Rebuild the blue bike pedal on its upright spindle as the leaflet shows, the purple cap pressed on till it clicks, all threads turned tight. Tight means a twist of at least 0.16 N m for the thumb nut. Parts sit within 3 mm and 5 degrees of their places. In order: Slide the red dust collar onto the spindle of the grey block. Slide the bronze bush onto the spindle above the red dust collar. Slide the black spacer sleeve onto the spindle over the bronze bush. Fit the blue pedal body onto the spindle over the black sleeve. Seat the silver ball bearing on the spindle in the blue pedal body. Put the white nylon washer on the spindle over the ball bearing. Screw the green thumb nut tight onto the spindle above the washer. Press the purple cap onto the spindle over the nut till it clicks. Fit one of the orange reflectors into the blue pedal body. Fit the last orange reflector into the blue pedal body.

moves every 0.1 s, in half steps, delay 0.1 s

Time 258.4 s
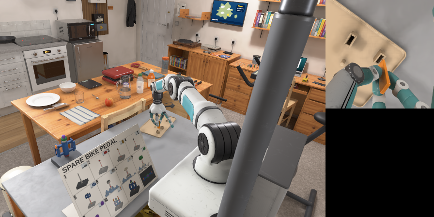C528 R504698561508599493432500427003t500492646i597469641m507508647r494507647l403469641e525596474

R500502498502504500500
R500506498502508500500
R500506496502510500500
R500506496502512500500
R500508498502510500500
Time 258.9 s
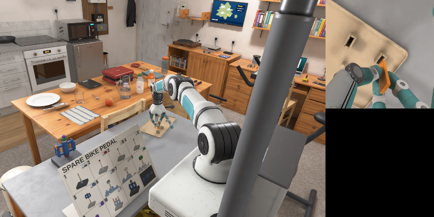C528 R504699561507600494429501430003t500492646i597469641m507508647r494507647l403469641e525596474

R500512498502506502500
hold
R502500496500502500500t500503499m494496497
hold
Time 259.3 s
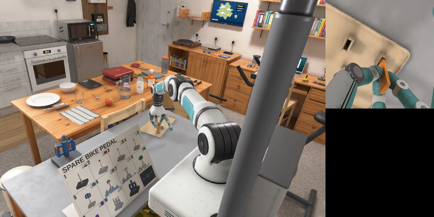C528 R504701561506600494425501434003t500492646i597469641m507508647r494507647l403469641e526597474

R500498498
hold
hold
R500498496502500496500
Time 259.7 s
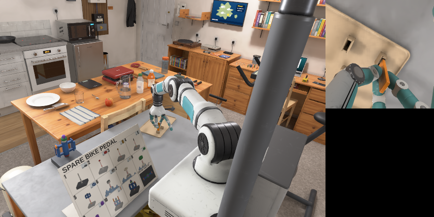C528 R504702561506600494425501434003t500492647i597469641m507508647r494507647l403469641e526598474

R498500496505500494500
R498504496
R500506496
R502508496
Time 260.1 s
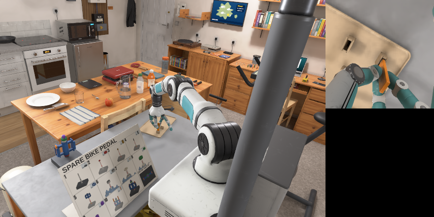C528 R503702561509600496425504434003t500492647i597469641m507508647r494507647l403469641e525597474

R500510498
R500510498
R500510498
R500508496
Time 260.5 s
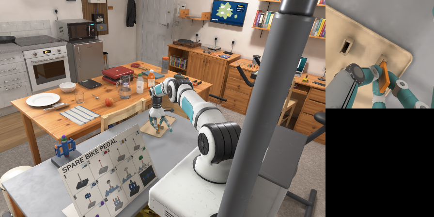C528 R503705561509600496425504434003t500492647i597469641m507508647r494507647l403469641e525600474

R500506496
hold
hold
hold
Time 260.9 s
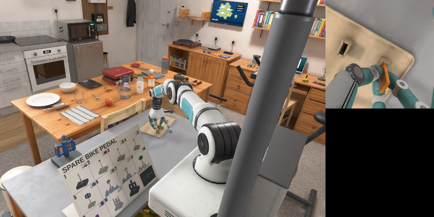C528 R503707561509600496425504434003t500492647i597469641m507508647r494507647l403469641e525601474

Rt500502499m497498498r502499499
Rt500501500m500499500r500499500
Rt500499500m500501500r500501500
Rm500501500r500501500
Rt500499499m500501499
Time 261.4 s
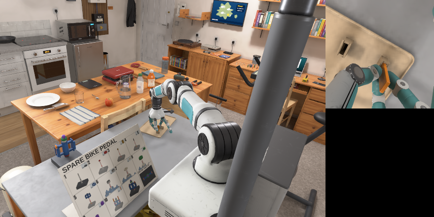C528 R503706561509600496425504434004t500491647i597469641m508508648r493507647l403469641e525601474

Rt500498500m501501500r499501500
Rt500495500i501500499m503504500r497504500l499500499
Rt500493500i508497495m503505500r497506500l492497494
Ri510497493l488496491
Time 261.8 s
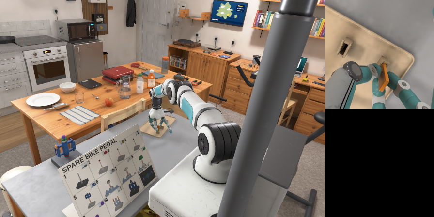C528 R503706561509600496425504434009t500488647i597469641m509510647r492508647l403469641e525601474

Ri510497493m500502500l489496492
Ri509497493l492497494
Rl495498496
R502496498500498500500i504499496l497499497
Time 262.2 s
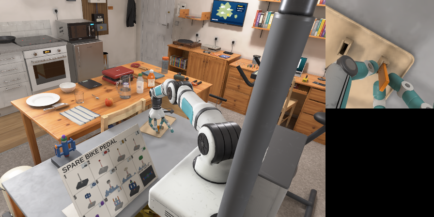C528 R503706561509600496425504434018t500483647i608465633m510514647r490513647l391464632e525601474

R502494496500494500500
R502494496500490502500m500500499l499500499
R502492496502488504500l497499497
R503492494500488504500l497499497
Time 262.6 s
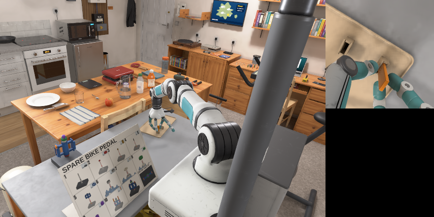C528 R504706561508600496427504431018t500483647i612464630m510514647r490514647l390464632e525600474

R502490496500488502500l497499497
R502492496502486502500
R502490496502486504500
R503492494500488504500
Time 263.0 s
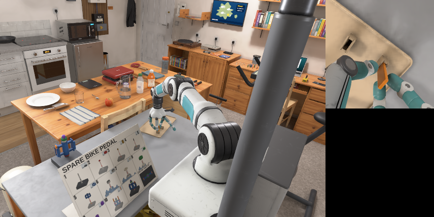C528 R504705561507600498434502425018t500483647i612464629m510514646r490514647l389464631e526596474

R502490496500488504500
R502492496502486502500
R502492496502486502500
R503492494500488504500
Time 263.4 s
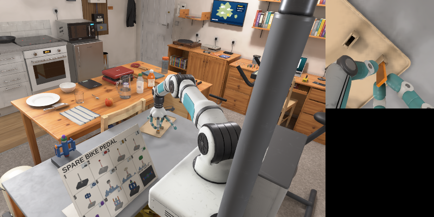C528 R504703560504600498442501419018t500483647i612464629m510514646r490514647l389464631e526593474

R502490496502488504500
R502490496502488502500
R502492496502486502500
R502492496502488502500
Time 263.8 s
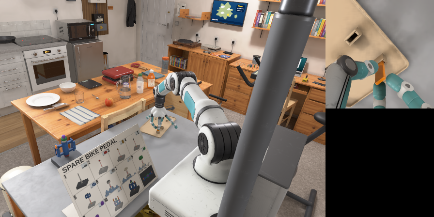C528 R505702560502600499449500414018t500483647i612464629m510514646r490514647l389464631e527590474

R502492496500490502500
R502492496500492502500
hold
hold
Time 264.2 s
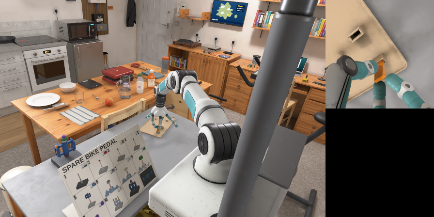C528 R505701560501600500457500410018t500483647i612464629m510514646r490514647l389464631e528588474

hold
Rt500504500m498498500r503497499l498500498
Rt500505500m497497500r504495499
Rt500505500m497496500
Rt500505500m497496500r503496500
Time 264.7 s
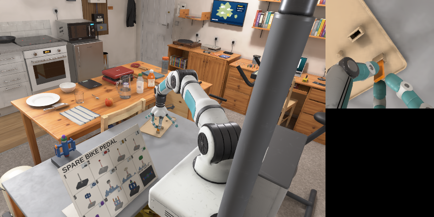C528 R505701560500600500457500410015t500485647i612464629m509513646r491512647l389464631e528588474

Rt500505500m497496500r503496500
Rt500505500m497496500r503496500
Rt500500499m496495500r501500500
Rt500504498m498497498r503497498
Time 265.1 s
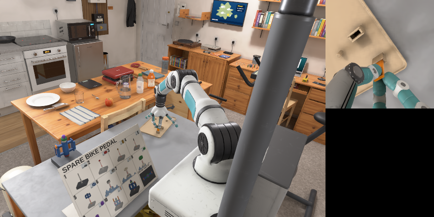C528 R505701560500600500457500410006t500490647i612464629m507509647r493508647l390465632e528588474

Rt500507496i499500501m496495496r504495496l499500499
Rt500509496i496501504m496495495r505494496l503501503
R500492498i494502505r505494496l506502505
R500482498t500508496i494502505m495494496l506502505
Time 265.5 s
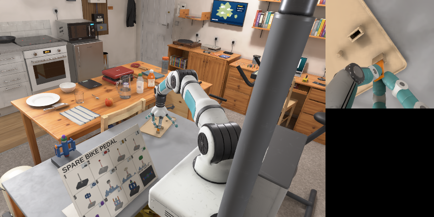C528 R505701560500600500457500410004t500491647i611464630m507508647r494508647l392465633e528588474

R500472496i494502505l506501504
R500466496i494502505l504501503
R491466491i494502504l503501502
R474468481500502502500i494502504l504501502
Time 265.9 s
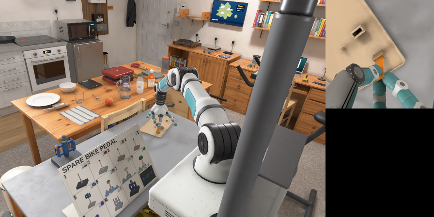C528 R505696560500600500457500410004t500491647i604466636m507508647r494508647l399467639e528584473

R451468466502504502500i493502504l502501502
R429466454502504502500i493502504r505494496l503501502
R418466446502506504500i493502504l504501502
R414468444502506504500i494502503l502501501
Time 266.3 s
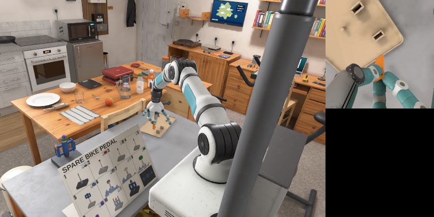C528 R498691555499600501456500410004t500491647i597468641m507508647r494508647l401468641e524575469

R416470444502506504500i495502503l502501501
R414470444502506504500l503501501
R414472444501506506500
R414474442501506506500l503501502
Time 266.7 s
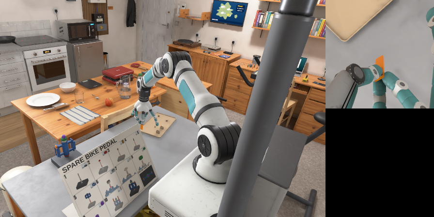C528 R477683542496600502451500413004t500491647i590471645m507508647r494508647l406469643e516566462

R414474444501508506500l504501502
R414474444501508506500
R416476444501506506500m495495496r506494496l501500500
R416476444501506506500l501500500
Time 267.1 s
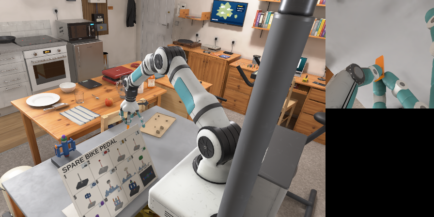C528 R460679531492600504447499415004t500491647i589471645m507508647r494508647l409471645e508560455

R414476444502506504500
R414476444502506504500
R414476444501508506500
R416478444501508506500
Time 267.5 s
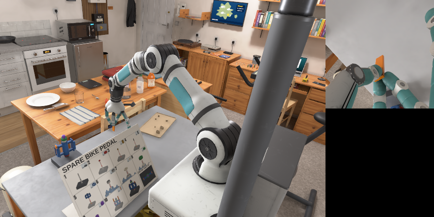C528 R438673518489599506443499418004t500492647i589471645m507509647r494508648l411471645e501557448

R416478444501506506500
R416478444501506506500
R414478444501506506500
R414482444501506506500
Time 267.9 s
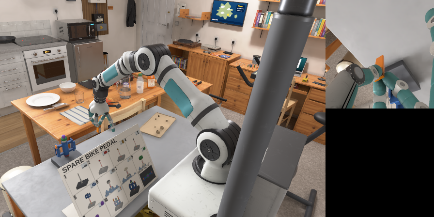C528 R422670508486599507439497421004t500492647i589471645m507509647r494508648l411471645e494557441

R419482449501506506500
R427484453
R438488459500502504500
R453496469500502504500
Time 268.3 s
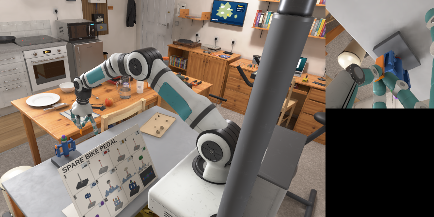C528 R401666495483598509435496424004t500492647i589471645m507509647r494508648l411471645e487560435

R472504481
R491516491500502502500
R500518498
hold
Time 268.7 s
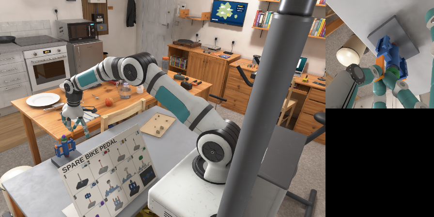C528 R394667490481598510434495425004t500492647i589471645m507509647r494508648l411471645e484563433

hold
hold
hold
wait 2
R506498503
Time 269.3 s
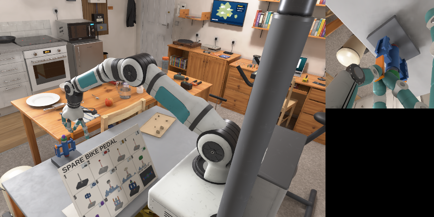C528 R394668490481598510434494425004t500492647i589471645m507509647r494508648l411471645e483564433

R506498505
hold
R504498500
hold
hold
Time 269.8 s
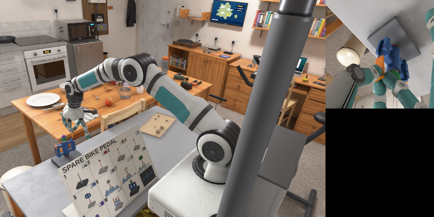C528 R394668490481598510434494425004t500492647i589471645m507509647r494508648l411471645e484564433

R502506500502498500500
R502516500506494503500m495496497r506493495
R502520496
R500516496502498502500
R500508496m495494495
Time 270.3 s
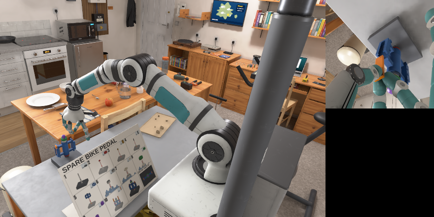C528 R394671491480597511436496423004t500492647i589471645m507509648r494508648l411471645e483564433

hold
hold
R504498500
hold
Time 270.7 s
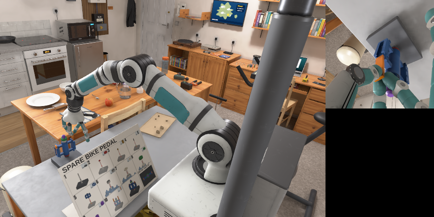C528 R393673490479597512436496423004t500492647i589471645m507509647r494508647l411471645e483565433

R502502500
R502504500
R504504498
R506500497
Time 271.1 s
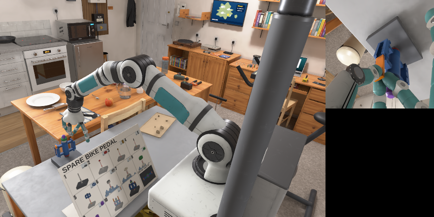C528 R393673490479597512436496423004t500492647i589471645m507509647r494508647l411471645e483565433

R504500498498500496500
R498502504493500487500
R491506507492500483500
R491508509490500481500
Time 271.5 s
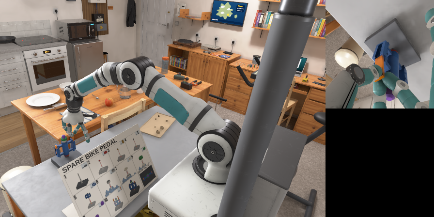C528 R393674490483598510436497423004t500492647i589471645m507509647r494508647l411471645e481569434

R491510509490500483500t501508496m494495497
R493514507492498485500
R497520506495496491500
R500524502498492498500t501508495m495494496r505493495
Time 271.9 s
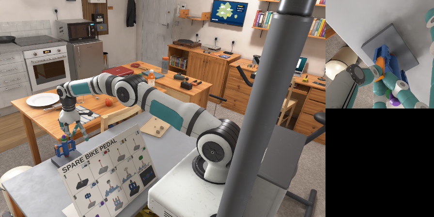C528 R391677491495600503436500423004t500492647i589471645m507509647r494508647l411471645e477588436

R502516502500492500500
hold
hold
hold
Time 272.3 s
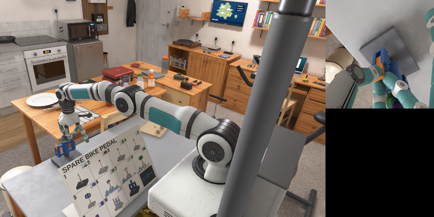C528 R390681492498600502440500420004t500492647i589471645m507509647r494508647l411471645e476595437

Rt501505497m497497497r503495497
Rt500501500m499499500r501499500
Rt500499500m500501500r500501500
Rm500501500r500501500
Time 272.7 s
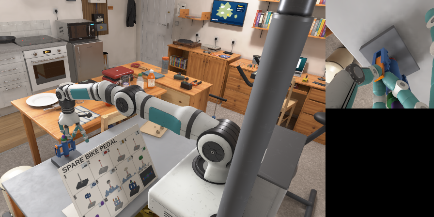C528 R390681492498600502440500420005t500491647i589471645m507509648r493508648l411471645e476595437

Rt500499499m501501499r499501499
hold
Rt500496500m502503500r498503500
Rt500495500i511496494m502503500r498503500l489497494
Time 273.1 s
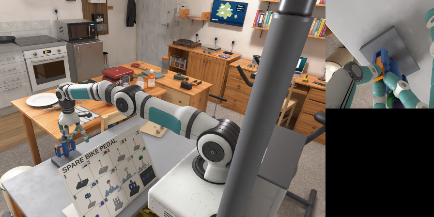C528 R390681492498600502440500420008t500489647i589471645m508510647r493509647l411471645e476595437

Rt500496500i515495491m501502500l487496492
Ri515495491l487496492
Ri512496491l488496492
Ri509497492l491497494
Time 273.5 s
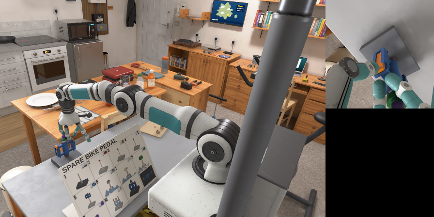C528 R390681492498600502440500420015t500485647i603467638m509513647r491512647l400467639e476595437

Ri504499496l492497494
Ri505498495l495498495
hold
hold
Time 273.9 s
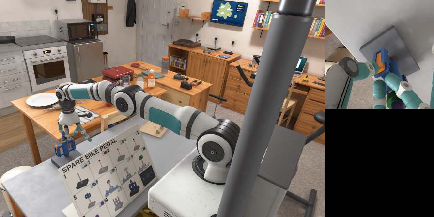C528 R390681492498600502440500420015t500485647i607465634m509513647r491512647l389464631e476595437

hold
R506498499l498500498
Ri505499496
Rl498499498
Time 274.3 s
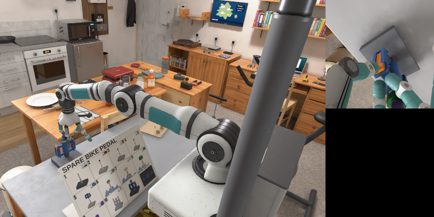C528 R390681492498600502440500420015t500485647i608465633m509513647r491512647l392465633e476595437

Ri503499498l498499498
Ri503499497
R504496498
R504490498t500496500m502503500r498503500l497499497
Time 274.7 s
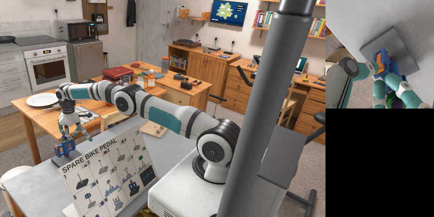C528 R391681492498600502440500420015t500485647i611464631m509513647r491512647l393465635e476595437

R504480498t500493500m504506500r496506500
R510462499t500490500m506508500r494508500
R518444502t500489500m507509500r494509500l496499496
R523424507498500500500t500489500m507509500r493510500
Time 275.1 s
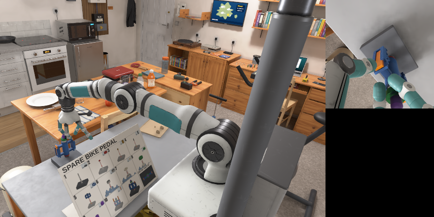C528 R391678492498600502440500420024t500480647i613463629m512516647r488516647l394465635e476591437

R527414507498500498500
R530412505498500498500m503504500
R530416505498500498500
R526434505
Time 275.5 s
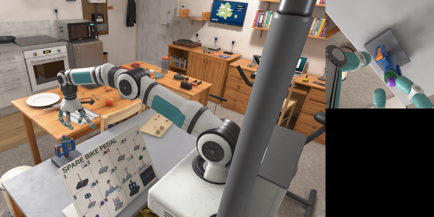C528 R396660493499600501440500420049t500467647i613463629m519526647r481526647l394466636e480576437

R518456504498500498500
R512478503
hold
hold
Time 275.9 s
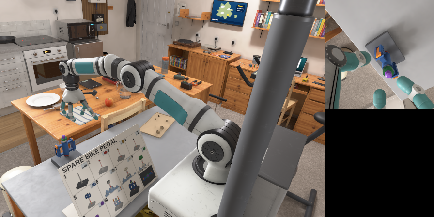C528 R399650494500600500440500420050t500467647i613463629m520526647r480527647l394466636e482571437

hold
hold
hold
hold
